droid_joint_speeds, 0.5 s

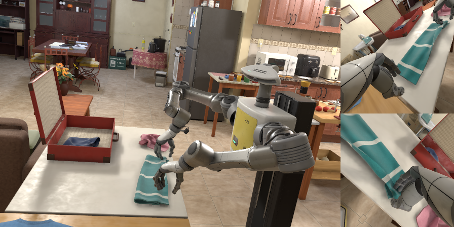R joints 62 76 -66 136 -122 79 -105, 426 -235 35, -19 -6 -98, 98 3 -19, 31, tips 15 27 134, 24 74 136, 7 75 135, -11 75 131. L joints 89 87 -107 140 47 -30 55, 514 210 102, 1 -7 -100, -75 66 -5, 39, tips 14 -23 134, 25 -78 135, 7 -78 135, -11 -79 131. Torso joints 606. Base. Camera 830 1331 762, -24 -93 -29, -97 21 11

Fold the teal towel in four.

[0.05, 0.05, 0.04, 0.01, 0.10, -0.01, -0.03, 0.67, -0.001, -0.004, 0.000, 0.001, 0.006, -0.002, 0.000, 0.006, 0.000, 0.000, 0.004, 0.000, 0.00, 0.00, 0.00, 0.00, 0.00, 0.00, 0.00, 0.62, 0.000, 0.000, 0.000, 0.000, 0.000, 0.000, 0.000, 0.000, 0.000, 0.000, 0.000, 0.000, 0.000, 0.000, 0.000, 0.000]
